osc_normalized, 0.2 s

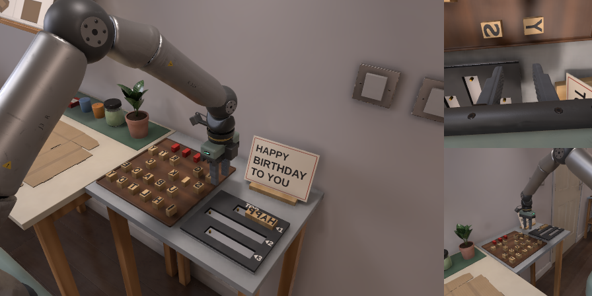R 613 -61 64, 0 0 -100, 100 0 0, 38. Base. Camera 15 -483 645, 68 48 -56, 58 -81 2

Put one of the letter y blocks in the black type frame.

[0.090, 0.192, -0.023, 0.000, 0.000, 0.000, 0.31, 0.000, 0.000, 0.000]
